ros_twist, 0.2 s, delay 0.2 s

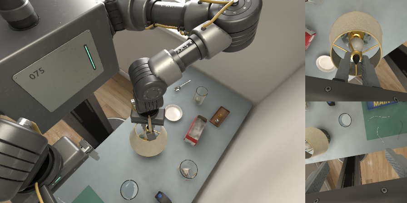R 349 -168 439, 0 0 -100, 0 -100 0, 110. L 347 90 241, 0 0 -100, -84 -54 0, 21. Base. Camera 506 -93 840, -31 40 -86, 78 63 1

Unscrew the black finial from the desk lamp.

right_twist: {linear: {x: 0.000, y: 0.000, z: 0.000}, angular: {x: 0.00, y: 0.00, z: 0.00}}
right_gripper: {position: 0.110}
left_twist: {linear: {x: 0.002, y: 0.000, z: 0.003}, angular: {x: 0.00, y: 0.00, z: -2.22}}
left_gripper: {position: 0.021}
cmd_vel: {linear: {x: 0.000, y: 0.000}, angular: {z: 0.00}}
